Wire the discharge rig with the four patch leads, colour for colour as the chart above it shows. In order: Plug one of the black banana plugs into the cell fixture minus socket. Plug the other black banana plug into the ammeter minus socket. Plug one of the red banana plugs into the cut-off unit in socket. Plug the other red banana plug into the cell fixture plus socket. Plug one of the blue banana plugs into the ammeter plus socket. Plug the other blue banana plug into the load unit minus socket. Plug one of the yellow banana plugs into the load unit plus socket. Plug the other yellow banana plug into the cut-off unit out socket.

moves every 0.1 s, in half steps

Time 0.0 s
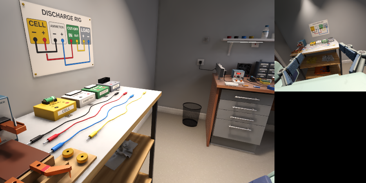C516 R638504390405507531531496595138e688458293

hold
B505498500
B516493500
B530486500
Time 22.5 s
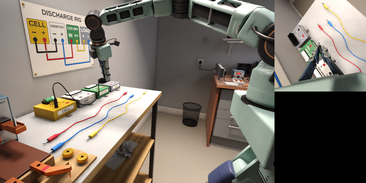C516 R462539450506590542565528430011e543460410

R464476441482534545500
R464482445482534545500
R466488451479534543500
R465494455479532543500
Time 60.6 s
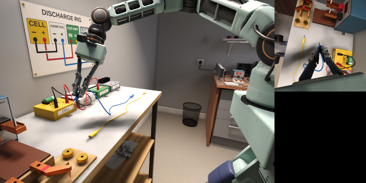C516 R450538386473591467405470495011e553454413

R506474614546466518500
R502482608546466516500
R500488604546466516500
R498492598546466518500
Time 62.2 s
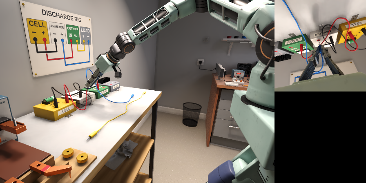C516 R443547439434571527462500407011e564452416

hold
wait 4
R500502500
R500506500
R500510500
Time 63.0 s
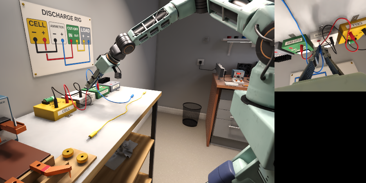C516 R443547439435571527462500407011e564453417

R500512500
R500512500
R500512500
R500510500
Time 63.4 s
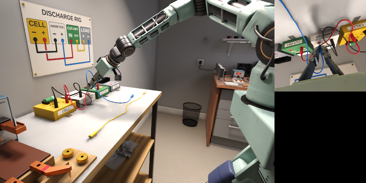C516 R443550439435571527462500407011e564456418

R500508500
hold
hold
R500492500
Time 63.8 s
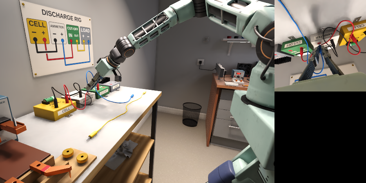C516 R443550439434570527462500407011e564456418

R501482497
R503472497e504472486
R508468497e507470485
R517472494e517472488
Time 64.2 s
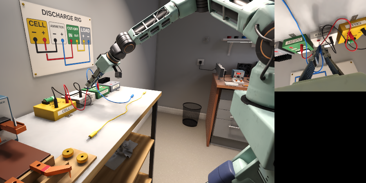C516 R444545439435571527462500407011e565451416

R525478491e523476492
R530490487e527484499
R530504487e527496505
R522518490e519510510
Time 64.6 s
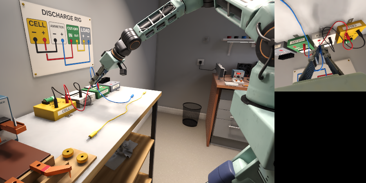C516 R450543436434571527462500407011e571448416

R511526496e508518512
R494522502e495518510
R484514508e482514504
R475508509e477508500
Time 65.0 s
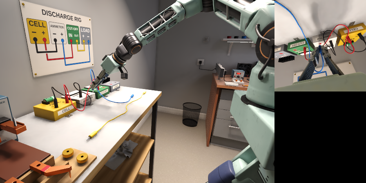C516 R449547437435571527462500407011e570452418

R472502512e476506498
R474498511e477504495
R478498510e482504496
R485498505e489504498
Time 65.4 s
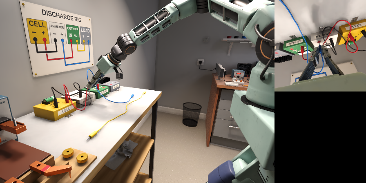C516 R444548439435571527462500407011e565453417

Re496502499
R498500501501500502500
hold
hold
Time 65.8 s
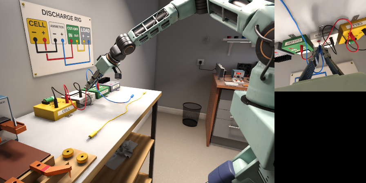C516 R443547439434570527462500407011e565454417

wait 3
R500502500
R500506500
R500510500
R498510501
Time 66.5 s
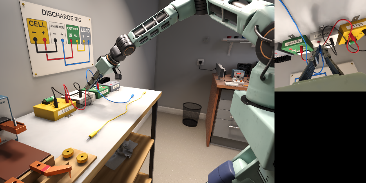C516 R443549439434570527462500407011e564455418

R500510500
R500510500
R500508500
hold
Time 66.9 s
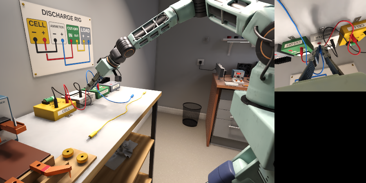C516 R443550439434570527462500407011e564456418

hold
R500514500
R501526497
R503532497497500497500e491514503
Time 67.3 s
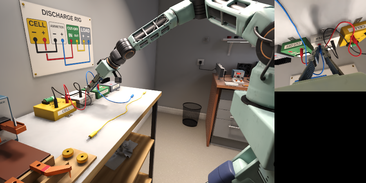C516 R443552439434570528462501408011e565459420

R505534496496500495500e487506498
R507540495495500493500
R507536495
R507538495
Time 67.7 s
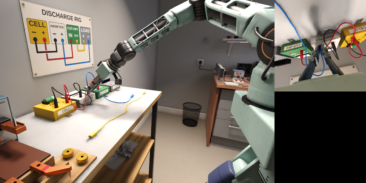C516 R443554439434570527462500407011e564460420

R507534495
R503514497498500494500
R500498500499500496500
R500494500499500498500
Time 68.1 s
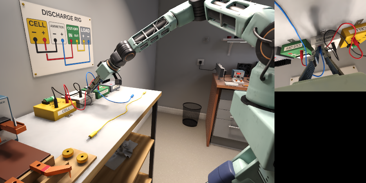C516 R443554439434570527462500407011e564459420

hold
hold
R500498500
hold
hold
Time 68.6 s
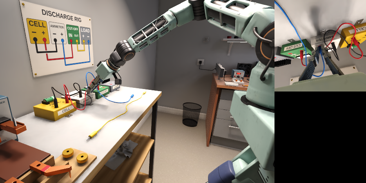C516 R443554439434570527462500407011e564459420

hold
R500500500
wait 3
R500500500500500500519
hold
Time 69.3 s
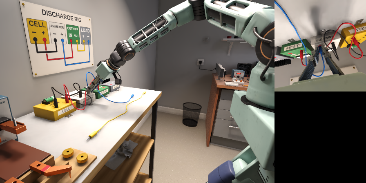C516 R443554439434570527462500407018e564459420

hold
hold
hold
R507492495
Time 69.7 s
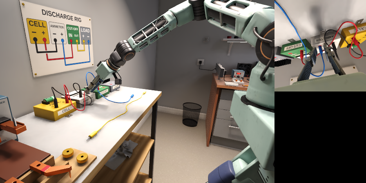C516 R443554439434570527462500407030e564459420

R521480493
R539468490502496495500
R554462492508488487500
R558464496513480476500e520426459
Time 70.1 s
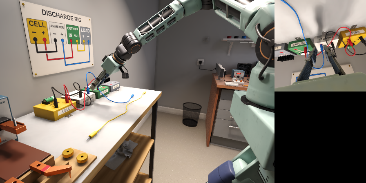C516 R452547437438573527468507406030e569450416

R556470502515476469500e519450470
R552476503515472465500e528482494
R553480507518466460500e525500506
R555484510520464455500e512502504
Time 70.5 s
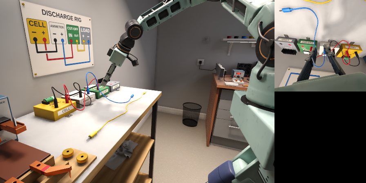C516 R463542438451584525490523403030e575443413

R550490510522462454500e496500499
R548494515522462454500
R545498518522464454500
R542502517522464454500
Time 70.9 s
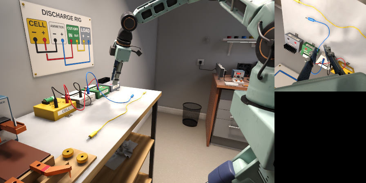C516 R475540442476592530532537413030e573443412

R540506518522464454500
R539508520522464454500
R536512523522464454500
R536516523523464456500
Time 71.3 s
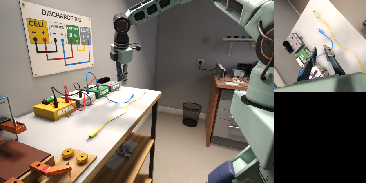C516 R483543447498591542566533433030e565443410

R533522522523464456500
R532526525523464456500
R528534526522464454500e461528503
R528542526523464456500e471550521
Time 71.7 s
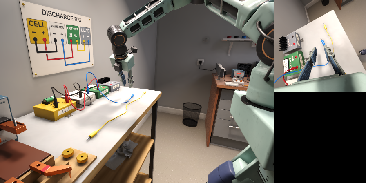C516 R489548451512582556588518456030e557447410

R524546526520468461500e480558526
R519546525517474469500e483556525
R514542521510484481500e494552525
R508538516e501540521
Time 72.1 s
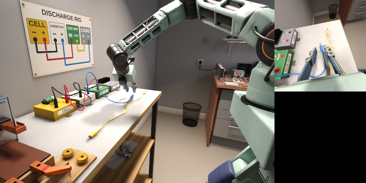C516 R493558457517571569597500475030e554459415

R504524511
R502512506500500500500
R501504502
R500502500
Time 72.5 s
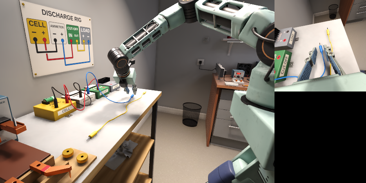C516 R494561459517570569597500475030e554462417

hold
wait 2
R500502500500500500494
R501506502498498501500
R501510504498496501500
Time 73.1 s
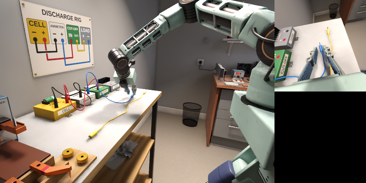C516 R494562459517571569597500476024e554462417

R504510505
R504510505500498500500
R502510506
R502512506
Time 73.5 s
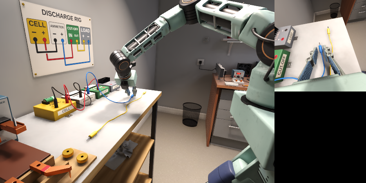C516 R495564460516571569597500478024e555463418

R501510504
R501510504
R501510504
R500510506
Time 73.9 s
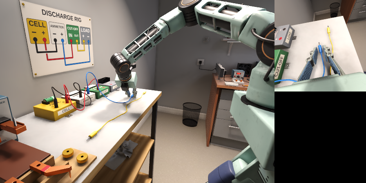C516 R495566461516571569597500478024e554465418

R499510504
R500500500
hold
hold
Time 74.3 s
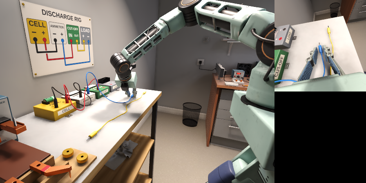C516 R495566461516571569597500478024e554465418

hold
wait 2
R500500500500500500476
hold
hold
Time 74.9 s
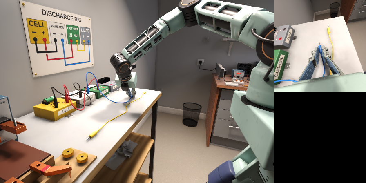C516 R495566461516571569597500478012e554465418

hold
hold
hold
hold
hold
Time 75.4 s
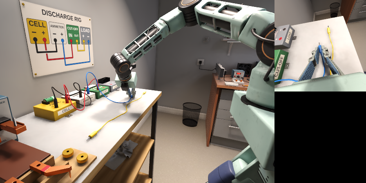C516 R495566461516571569597500478011e554465418

R500484500
R499464503498502501500
R498442511493510511500
R495428523489520523500
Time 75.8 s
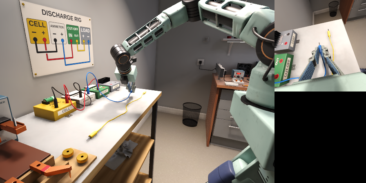C516 R494557462515574566596505472011e557461418

R491422535484528533500
R486426545480534539500
R483436553479536541500
R481450553479536543500
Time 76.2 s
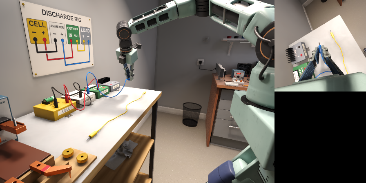C516 R491542473506586550581525447011e568456419

R480462552479536543500
R478468552479536543500
R476476553479536543500
R476482551479536543500
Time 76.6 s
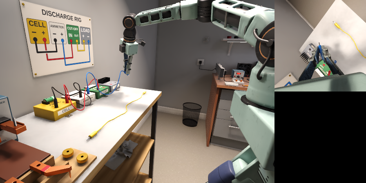C516 R487536483491593537556535425011e573461423

R474488547479536543500
R474494545481536543500
R473498543481536543500
R472502540479536543500
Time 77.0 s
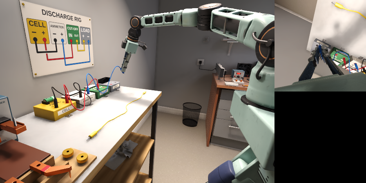C516 R480534494467591526517532407011e576469426

R473508537479536543500e517530511
R472514535479536543500e515518507
R473520531479536543500e517516507
R473524526480536541500e519518506
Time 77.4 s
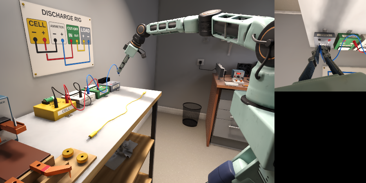C516 R474538501446581523482516403011e578475428

R478528521483532536500e521518505
R481530513485526531500e517514505
R487530507490518520500e512516504
R493528505496510512500e508516504
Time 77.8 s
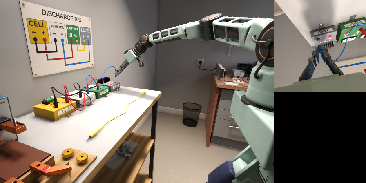C516 R470544504435571526463501407011e582479429

R496520501498504505500
R498514501
hold
hold
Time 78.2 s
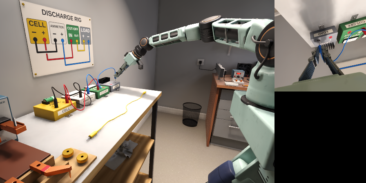C516 R470546504435571526462499407011e581481430

hold
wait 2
R500502500
R500506500
R500512500
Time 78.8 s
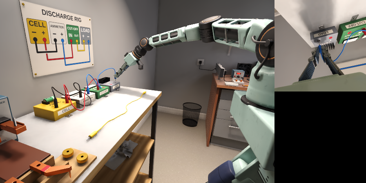C516 R470547504435571526462500407011e581481430

R500512500
R500512500
R500512500
R500512500
